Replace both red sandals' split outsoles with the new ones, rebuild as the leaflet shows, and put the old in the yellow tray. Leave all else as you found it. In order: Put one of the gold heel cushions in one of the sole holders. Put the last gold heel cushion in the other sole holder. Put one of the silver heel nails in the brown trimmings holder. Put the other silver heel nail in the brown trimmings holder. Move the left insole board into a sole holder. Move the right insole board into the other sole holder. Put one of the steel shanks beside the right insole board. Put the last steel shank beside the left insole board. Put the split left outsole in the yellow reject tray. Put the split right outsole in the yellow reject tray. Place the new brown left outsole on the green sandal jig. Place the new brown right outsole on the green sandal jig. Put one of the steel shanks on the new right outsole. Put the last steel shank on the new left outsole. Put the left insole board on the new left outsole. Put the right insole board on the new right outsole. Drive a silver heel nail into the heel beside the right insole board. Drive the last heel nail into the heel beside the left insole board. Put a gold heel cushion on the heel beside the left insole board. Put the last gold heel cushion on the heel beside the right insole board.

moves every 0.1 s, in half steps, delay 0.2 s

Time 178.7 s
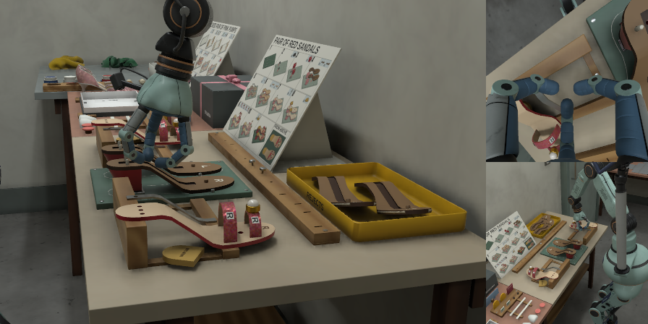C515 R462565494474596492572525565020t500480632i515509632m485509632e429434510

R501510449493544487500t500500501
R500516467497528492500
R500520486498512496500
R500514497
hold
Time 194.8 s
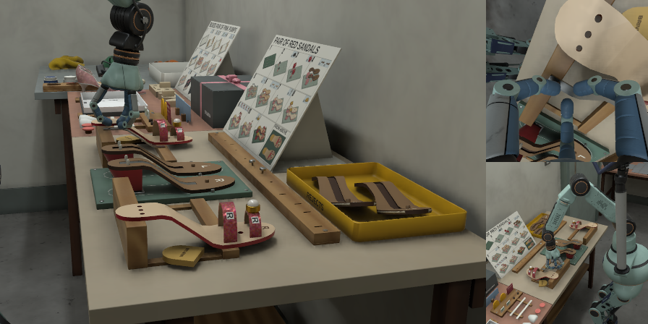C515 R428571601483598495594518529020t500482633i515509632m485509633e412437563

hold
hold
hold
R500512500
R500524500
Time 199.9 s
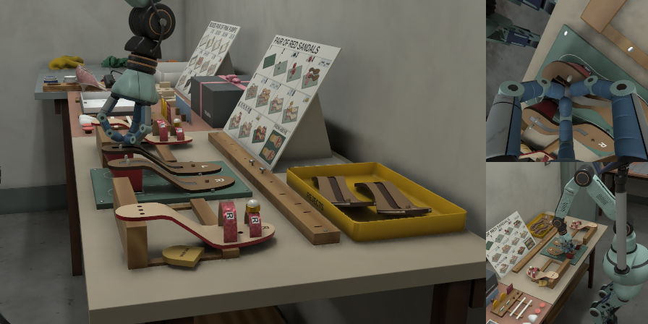C515 R441571554475596488592527529010t500489631i513506632m488505632e422434542

R506504503
R506504503
Rt500499500i496500498m504500498
hold
hold
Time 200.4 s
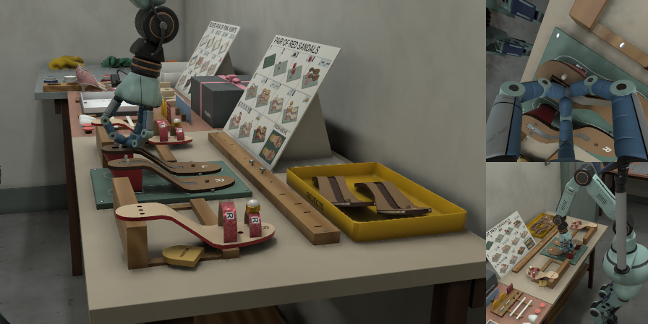C515 R442572554474596493593527525010t500489631i513505632m488505632e424434541

Ri495499498m505499498
Rt500499500i497500498m503500498
Rt500496501i500502499m499502499
Rt500495502i502503500m497504500
Rt500495502i503504501m497504501
Rt500497501
hold
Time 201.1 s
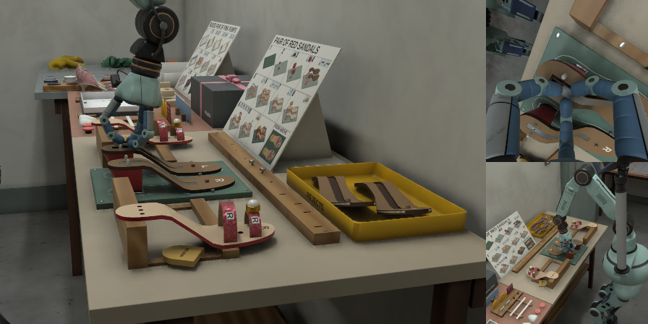C515 R442572554474596492593527525016t500484632i514507632m486507632e424434541

hold
R500498500
R500482500
R504466501501502499500
R516460507503510489500i500499500
R527464509502516477500
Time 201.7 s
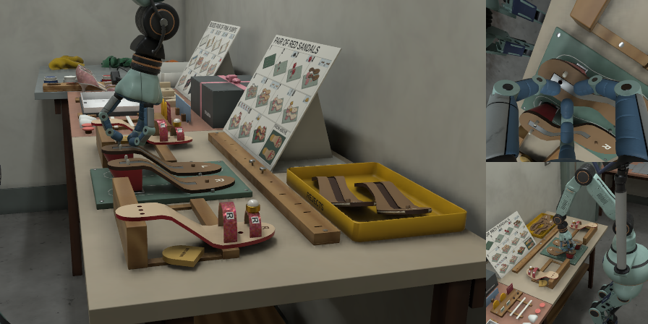C515 R443569554474596493593527525020t500482633i516510633m484509633e423433540

R533468512505518472500
R534472513505518472500
R527478509504514479500
R519486507502508486500
R510492504503504491500
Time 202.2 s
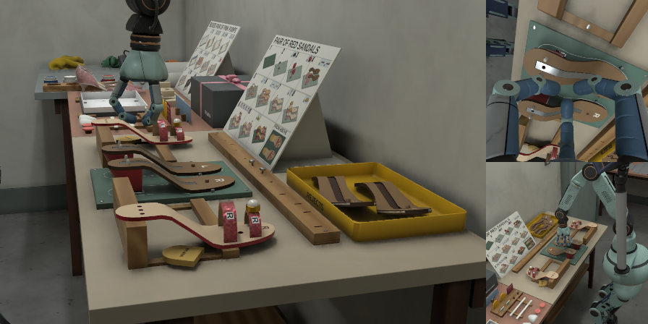C515 R451560557496600499599504511020t500482633i516509633m484509633e412425536

hold
hold
hold
R499502507499496501500t500488501i510506500m490506500
R498502514499488504500t500484505i520512511m479512511
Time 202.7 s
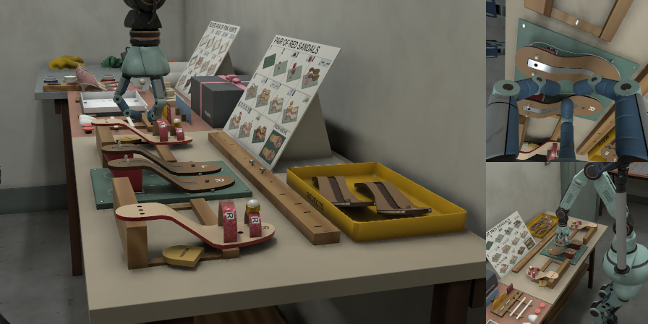C515 R453559558499600500600501509020t500482633i516509633m484509633e411424536

R492502526499478507500t500473513i529517514m470517514
R490504537497470509500t500471512i525515511m474514511
R489504547497462511500
R486504553499458513500
R485504557500456514500i503502500
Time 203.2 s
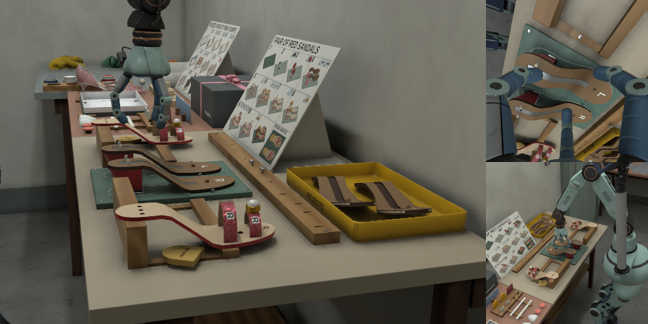C515 R450560566493600497595508531090t500447646i546526646m453527646e413426540

R485504557500456514500
R485504557502454516500
R485504557503454517500
R486504556505456515500
R486504556506456517500
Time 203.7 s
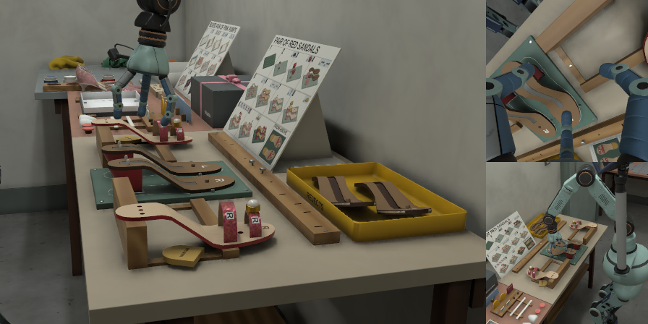C515 R446561581481598492571519567097t500444646i549528646m451528646e416432550

R486506556506458517500
R485506557506458517500
R485504557509458517500
R486504556510458518500
R486504556510458518500
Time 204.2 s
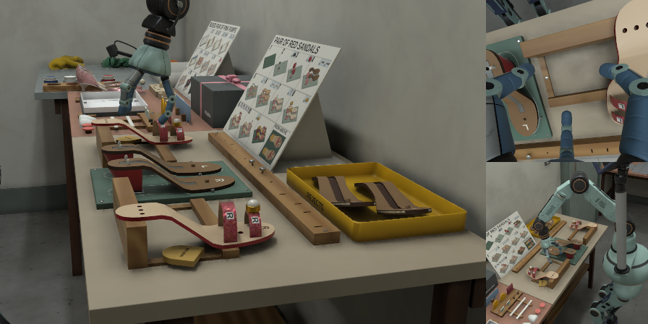C515 R442562595471595488539523589097t500444646i549528646m451528646e418439558

R486506556510460518500
R483506556513460518500
R485504554515460519500
R485504554515460519500
R487506554515460519500
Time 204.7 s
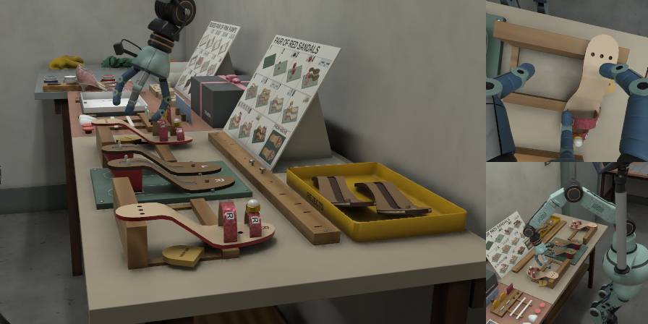C515 R437563612459590484493515599097t500444646i549528646m451528646e421451570

R487506551513464518500
R488504541512472517500
R491502530510480512500
R495502520507488507500
R497502509503494503500
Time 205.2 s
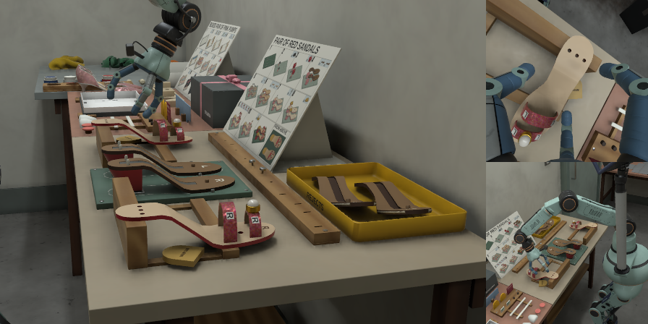C515 R434564623451585480464501593097t500444646i549528646m451528646e422460578

hold
R500498500
hold
hold
hold
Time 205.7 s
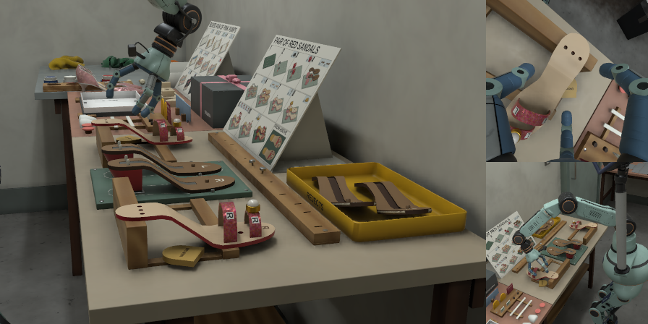C515 R433564625450584480460499592097t500444646i549528646m451528646e422463579

R501514499
R503530500
R501546501
R500558500501500499500
R500552500
R501536499
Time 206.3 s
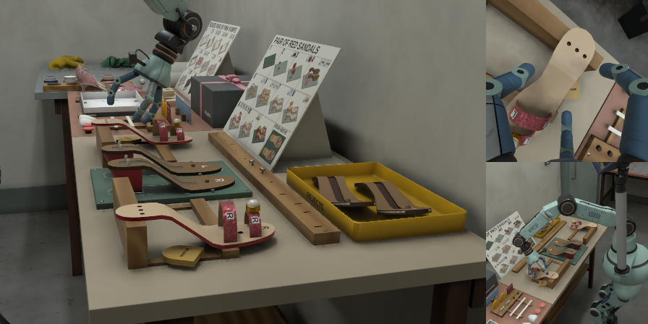C515 R433570625450584480461499592097t500444646i549528646m451528646e423466580

R500516500
R500506500
hold
hold
Rt500510500i494496500m506497500
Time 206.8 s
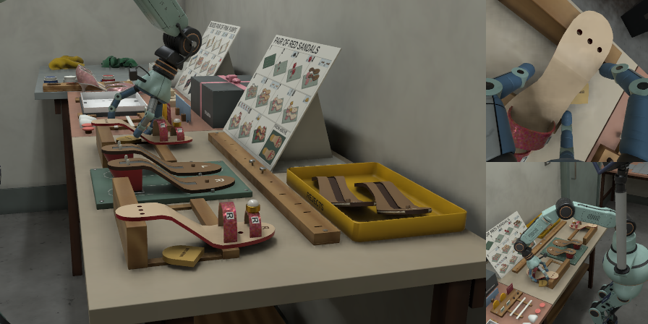C515 R433578625451585480461498592097t500444646i549528646m451528646e424471582

hold
Rt500510500i494497500
Rt500508500m503498500
Rt500508500m504498501
Rt500510499i498498500
Rt500510499i497496501m503497501
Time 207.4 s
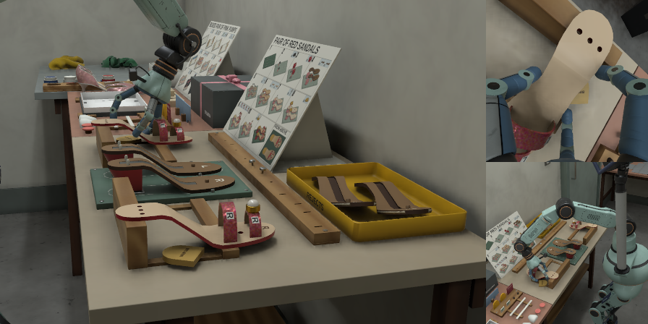C515 R433578625451585480461498592083t500453647i543526646m456526646e424471582

Rt500510498i497495500m504494500
Rt500511498i498493500m504492499
Ri498492500
hold
hold
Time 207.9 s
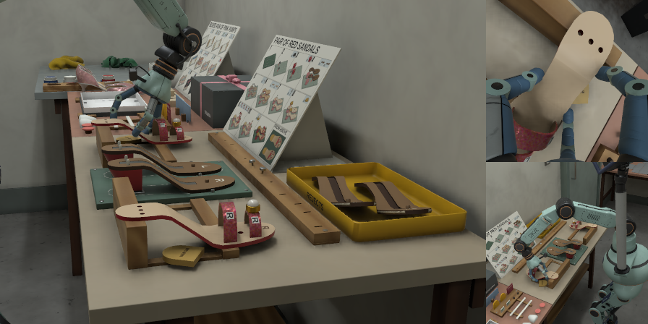C515 R433578625451585480461498592080t500457647i542526647m457527647e424471582

R500486500
R503472494
R508470469
R515476437
R520482417500502500500
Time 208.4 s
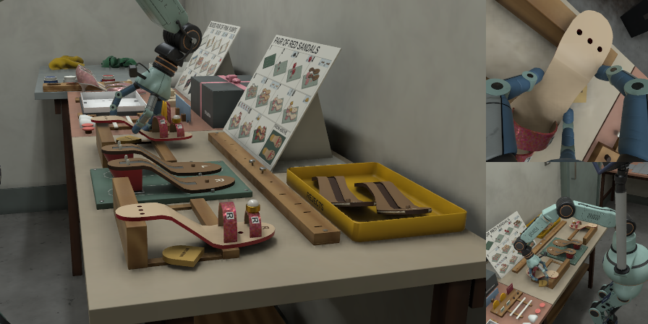C515 R434575624451585480461498592079t500457647i543525647m458527647e424469581

R523488409
R524490407499502501500
R524488407
R524488405499502499500
R523488406499502499500
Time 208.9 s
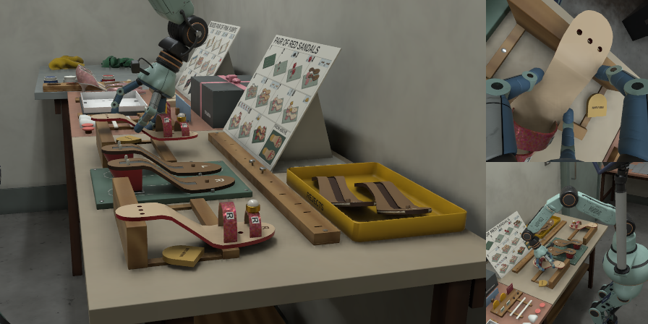C515 R440570600450585482462498593079t500457647i543525647m458527647e428455566

R523488406499502501500
R523490414
R517494436
R510496457499500499500
R505496480
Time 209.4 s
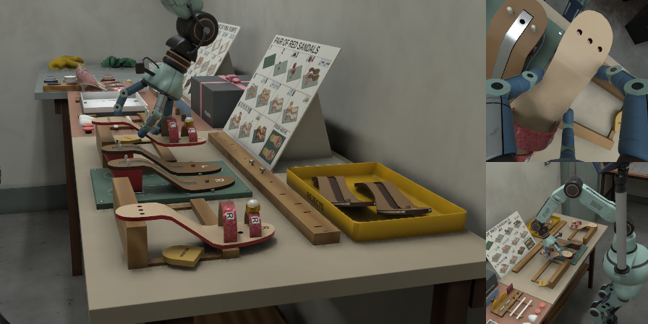C515 R446567576449584483464498593079t500457647i543525647m458527647e431448554

hold
hold
hold
R509504484500502500500
R520510467
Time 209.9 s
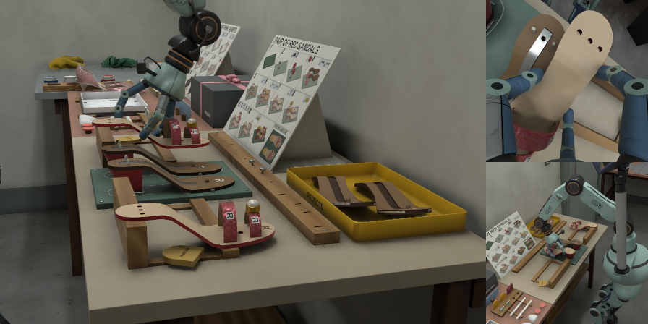C515 R447567572450585482464498593079t500457647i543525647m458527647e431448553

R531514452499502501500
R534518447
R524524463499500501500
R509526484
R503520497
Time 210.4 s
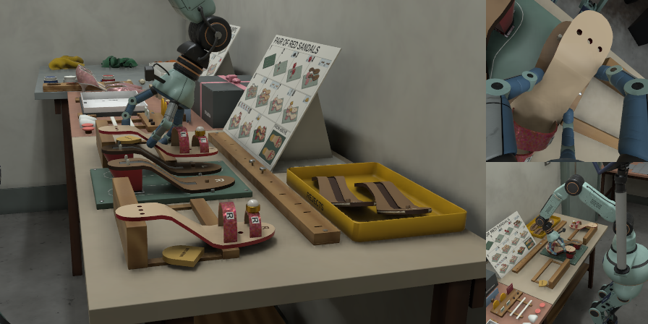C515 R453570563448584483466498594079t500457647i543525647m458527647e436450548

R500512500500500500500
R500510500
R500510500
R500510500
R500510500500500497500
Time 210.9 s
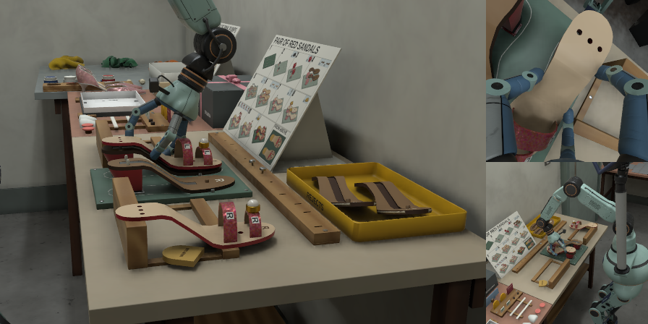C515 R454575561448583483466498594079t500457647i543525647m458527647e439455548

R500506500
hold
hold
Rt500490500i507504500m493504500
hold
hold
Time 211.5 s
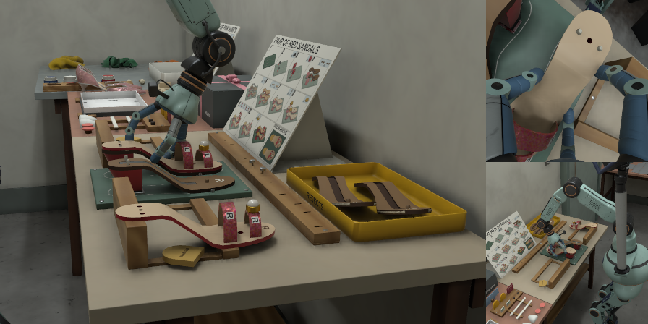C515 R454576561449584483465498594079t500457647i543525647m458527646e439455548

Rt500491500i505503500m493504500
Rt500493500i502501500m497500500
Rt500495500m499499500
Rt500499500m500496500
hold
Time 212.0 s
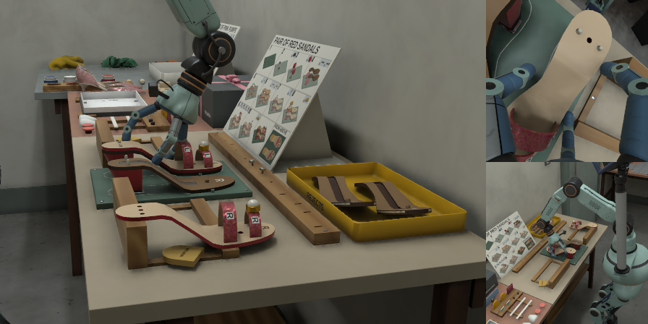C515 R454577561449584483465498594101t500442647i551529647m450532647e439455548

Ri499500499m500498500
hold
Rm501499500
hold
R500498500
R500482500m501499500
R500462500
R501438496
R502424486m499500500
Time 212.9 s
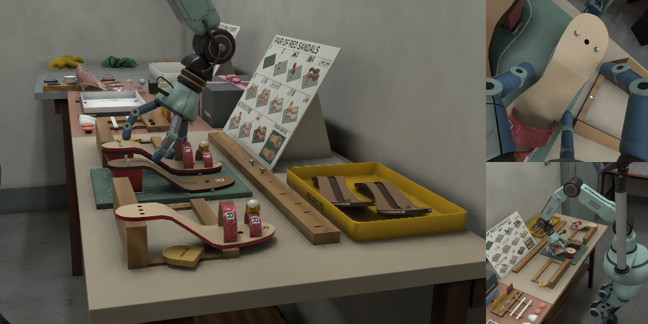C515 R454573561449584483465498594099t500442647i550529646m451529647e438452548

R510430457
R519446427499500501500
R526468406
R527488396
R528498392497500500500
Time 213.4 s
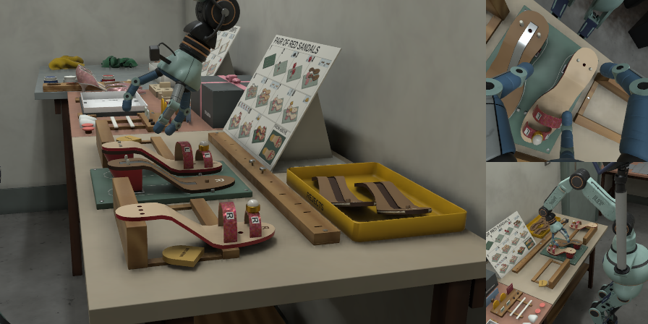C515 R458557547449584483466498594099t500442647i550529646m450529647e433442538

R528502394
R528502394
R529500390
R529500390496498499500
R527500393
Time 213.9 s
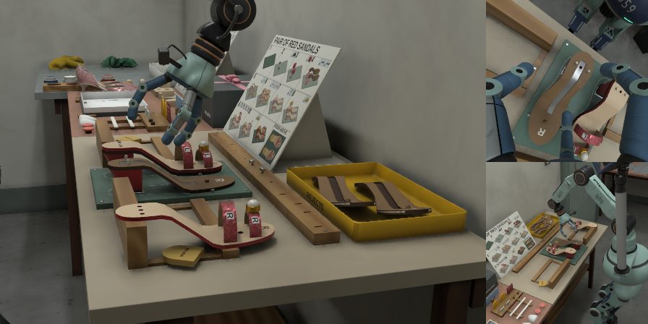C515 R465557518448584482466499594099t500442647i550529646m450529647e437443524

R527500396
R528500392
R528502394497500500500
R528502392496500499500
R527508396
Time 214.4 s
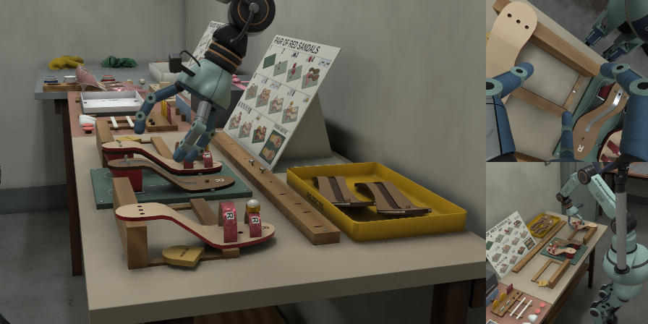C515 R472556491449584481466500594099t500442647i550529646m450529647e440446513

R524518407
R515532440
R508538471
R503526494
hold
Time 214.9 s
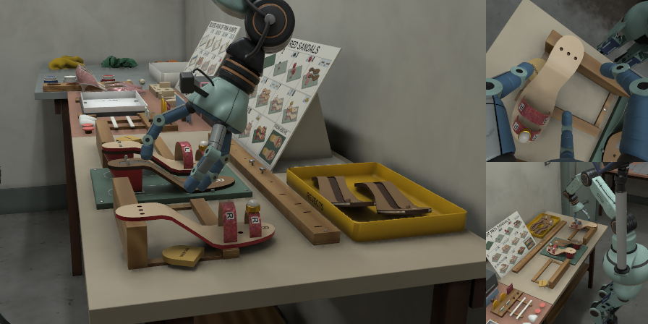C515 R478561469449584480466501594099t500442647i550529646m450529647e444455500

hold
R500500500
R500502500
R500512500
R499528499500500497500
R499546499
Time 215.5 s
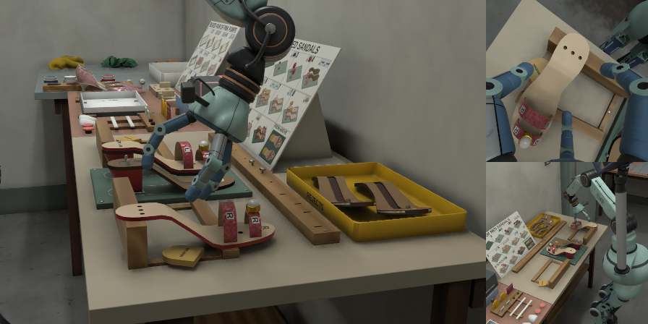C515 R478564468449584480466502594099t500442647i550529646m450529647e446457500

R497556497501500499500
R499552499
R501534499
R500516500
hold
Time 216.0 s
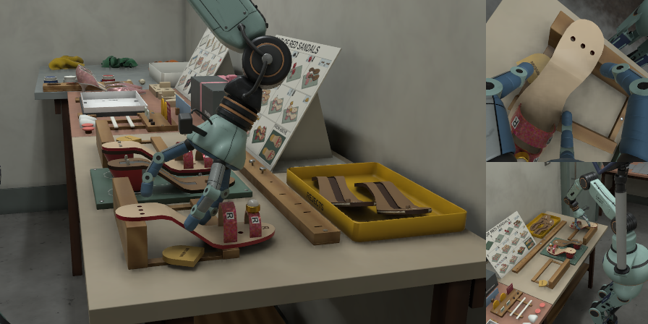C515 R478575468450584480466502594099t500442647i550529646m450529647e449463498

hold
hold
Rt500510500i493496500m507496500
hold
R500502500t500510500m507496500
Rt500510499i497498500
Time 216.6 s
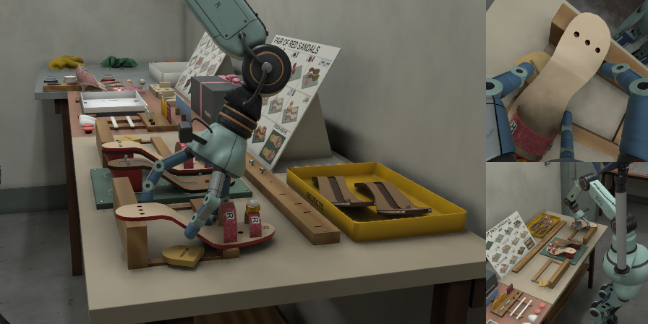C515 R478577468450584480466502594097t500444647i549528646m451528647e449464498

Rt500510499i497498500m505497500
Rt500510499i496496500m505496500
Rt500510499i496495500m505494500
Rt500511498i496494500m504492499
Ri497493500
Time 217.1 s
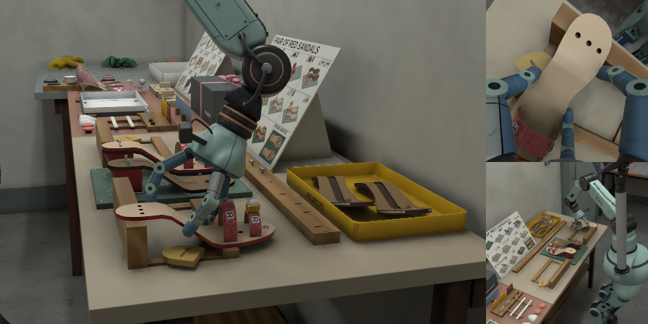C515 R478578468450584480466502594080t500454647i543526647m459526647e449465498

Ri497492500
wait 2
R501484501
R500468508
R497470538
R496480574
R496488595
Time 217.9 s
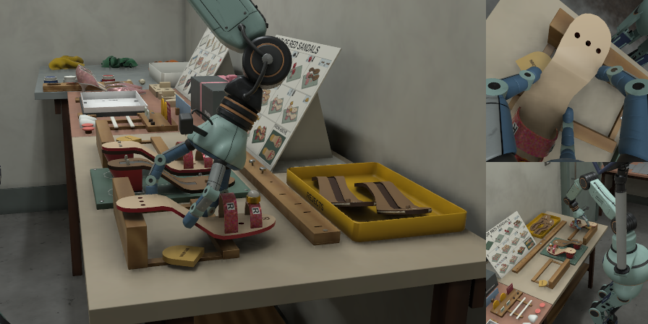C515 R478574470450585480466502594080t500453647i543525647m459525646e448462499

R493490603
R493492606501502501500
R495492605
R496492601500502503500
R496492595
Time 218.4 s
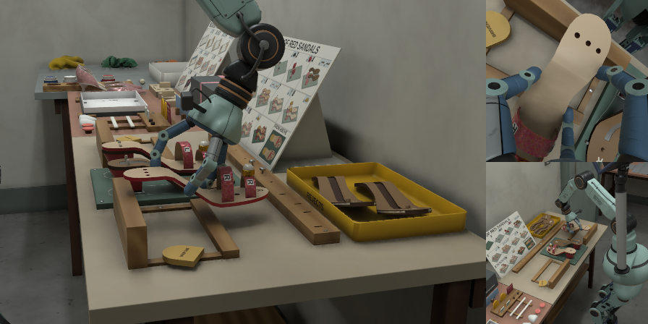C515 R476570499450584480466502594080t500453647i543525647m459525646e447456515

R497496576
R497496550
R498498523
R500500506
hold
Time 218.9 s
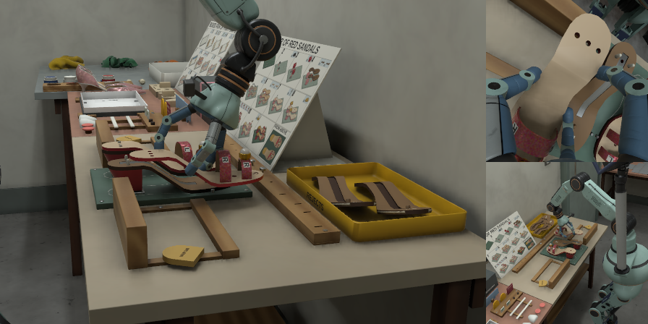C515 R475569516449584480466502594080t500453647i543525647m459526646e446456524

hold
R489500514
R477500530
R463500545501500499500
R456500555
R454504558
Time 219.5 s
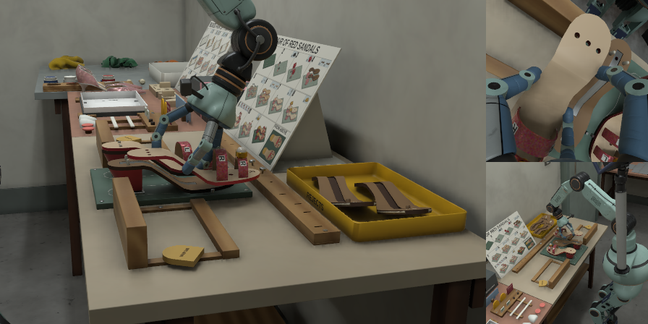C515 R472569520449584480466502594080t500453647i543525647m459525646e444453527

R459510552
R474516533
R490520513
R499518501
R500512500
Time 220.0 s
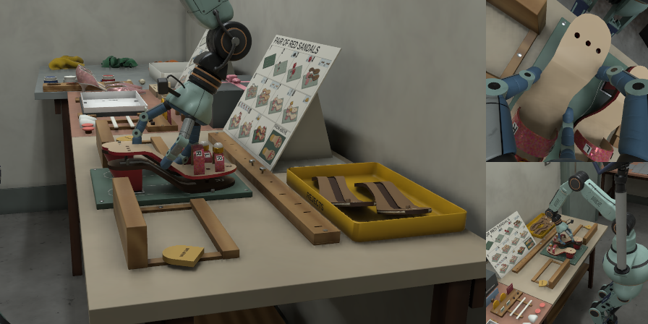C515 R462572532449584480466502594080t500453647i543525647m459525646e442452533

R500508500
R500508500
R501510499
R501510499
R500506500
